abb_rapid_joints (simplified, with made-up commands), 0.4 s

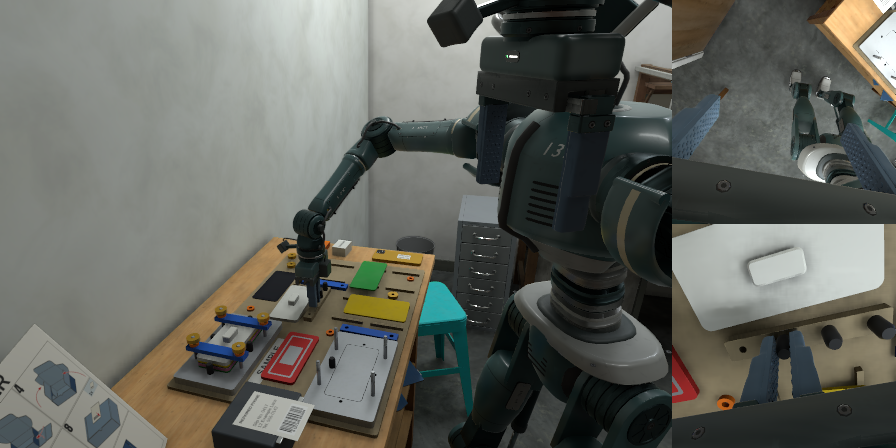R joints 83 56 -118 91 -95 57 -115, 445 -341 37, -1 0 -100, -47 -88 0, 12. L joints 152 59 -110 103 -51 116 -133, 331 301 525, 0 0 -100, 0 -100 0, 110. Torso joints 485. Base. Camera 549 628 649, -16 -91 -39, -98 18 -3
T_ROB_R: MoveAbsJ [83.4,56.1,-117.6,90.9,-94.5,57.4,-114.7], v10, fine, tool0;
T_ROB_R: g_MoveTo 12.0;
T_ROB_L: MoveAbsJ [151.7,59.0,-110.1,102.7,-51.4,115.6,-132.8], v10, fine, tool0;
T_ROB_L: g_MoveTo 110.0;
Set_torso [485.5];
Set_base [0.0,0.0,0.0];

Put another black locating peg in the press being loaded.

T_ROB_R: MoveAbsJ [85.8,57.5,-116.9,93.5,-94.3,60.1,-114.0], v60, fine, tool0;
T_ROB_R: g_MoveTo 0.1;
T_ROB_L: MoveAbsJ [151.7,59.1,-110.1,102.8,-51.4,115.6,-132.8], v10, fine, tool0;
Set_base [-0.1,0.0,0.0];
